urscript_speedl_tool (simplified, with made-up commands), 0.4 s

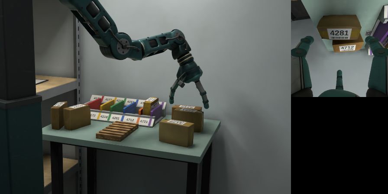R 193 327 1494, 18 91 37, -58 -20 79, 147, tips 0 -82 153, 71 41 152, -71 41 153. Base. Camera 455, 1 22 98, 100 -2 0

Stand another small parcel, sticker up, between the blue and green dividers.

speedl(in_tool([0.022, -0.014, 0.064, 0.00, 0.00, 0.00]), a=5)
rq_move(1)
set_thumb([0.000, 0.000, 0.000])
set_index([0.000, 0.000, 0.000])
set_middle([0.000, 0.000, 0.000])
set_base([0.000, 0.000, 0.000])
